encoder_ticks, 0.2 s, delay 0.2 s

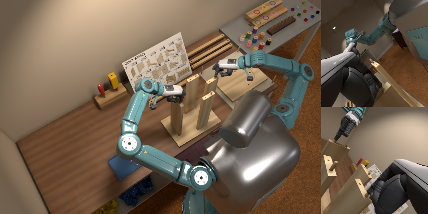R joints 68 68 -37 133 -96 62 -154, 419 -179 1201, 22 29 -93, 73 58 36, 0, tips 21 44 80, 17 49 125, 6 43 75. L joints 114 39 -99 92 -23 67 115, 405 58 1198, -18 -29 -94, 29 90 -34, 0, tips 21 -44 81, 18 -45 123, 6 -43 74. Torso joints 350. Base. Camera -164 540 2397, 43 -27 -86, -57 -82 -2
2826,2827,1629,3564,951,2750,296,0,21,44,80,17,49,125,6,43,75,3347,2488,917,3091,1786,2807,3352,0,21,-44,81,18,-45,123,6,-43,74,350,0,0,2048

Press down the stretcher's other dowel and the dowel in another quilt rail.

2800,2826,1611,3563,929,2739,289,0,21,44,80,17,49,125,6,44,75,3331,2484,906,3088,1775,2805,3341,0,22,-44,80,19,-42,122,6,-43,74,348,0,0,2048
